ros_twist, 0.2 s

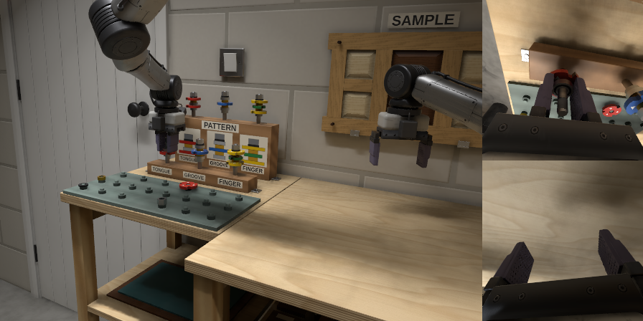R 251 -99 129, 0 0 -100, 0 -100 0, 94. L 480 490 85, 0 0 -100, -40 -92 0, 27. Base. Camera -631 189 325, 97 7 -24, 8 -100 3

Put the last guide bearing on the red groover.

right_twist: {linear: {x: 0.000, y: 0.000, z: 0.000}, angular: {x: 0.00, y: 0.00, z: 0.00}}
right_gripper: {position: 0.094}
left_twist: {linear: {x: 0.000, y: 0.000, z: 0.000}, angular: {x: 0.00, y: 0.00, z: 0.00}}
left_gripper: {position: 0.038}
cmd_vel: {linear: {x: 0.000, y: 0.000}, angular: {z: 0.00}}
